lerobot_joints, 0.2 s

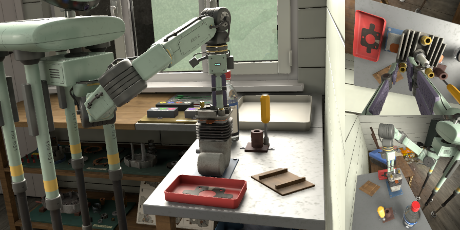R joints 30 110 -63 107 118 -108 51, 582 197 234, 0 0 -100, -58 81 0, 20. Torso joints 614. Base. Camera 1313 -813 536, -65 71 -26, 75 66 -8
{"j1.pos": 29.7, "j2.pos": 109.6, "j3.pos": -63.1, "j4.pos": 107.2, "j5.pos": 118.0, "j6.pos": -107.9, "j7.pos": 51.0, "grip.pos": 16, "t1.pos": 614.1, "forward.pos": 0.0, "left.pos": 0.0, "turn_left.pos": 0.0}

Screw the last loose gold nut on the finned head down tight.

{"j1.pos": 29.5, "j2.pos": 108.9, "j3.pos": -62.8, "j4.pos": 107.0, "j5.pos": 117.4, "j6.pos": -108.6, "j7.pos": 22.0, "grip.pos": 16, "t1.pos": 613.2, "forward.pos": -0.1, "left.pos": 0.0, "turn_left.pos": 0.0}
